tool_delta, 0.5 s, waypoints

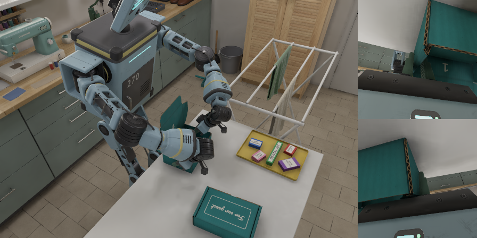R -47 971 817, -59 75 31, -47 -1 -88, 9. L 43 953 1003, -55 78 29, -48 -1 -88, 17. Base. Camera 998, -2 66 76, 100 4 0

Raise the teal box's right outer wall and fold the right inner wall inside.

R509499512500499500491 L518495521501494500493 B500500500
